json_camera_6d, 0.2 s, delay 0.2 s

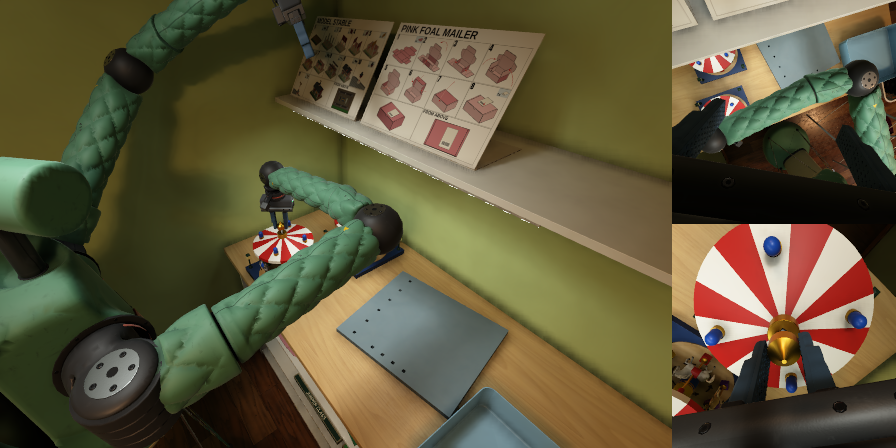R -203 4 1258, 4 82 57, -100 -1 7, 29. L -65 -419 835, 37 82 43, 5 44 -89, 110. Base. Camera 968, -4 -82 -58
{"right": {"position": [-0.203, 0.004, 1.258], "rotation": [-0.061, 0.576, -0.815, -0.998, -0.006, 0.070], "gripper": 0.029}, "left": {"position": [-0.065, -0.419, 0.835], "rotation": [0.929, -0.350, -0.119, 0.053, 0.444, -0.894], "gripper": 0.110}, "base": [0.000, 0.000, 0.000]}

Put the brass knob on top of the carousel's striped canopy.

{"right": {"position": [-0.202, 0.011, 1.262], "rotation": [-0.061, 0.576, -0.815, -0.998, -0.006, 0.070], "gripper": 0.000}, "left": {"position": [-0.064, -0.418, 0.834], "rotation": [0.930, -0.349, -0.119, 0.053, 0.445, -0.894], "gripper": 0.110}, "base": [0.000, 0.000, 0.000]}
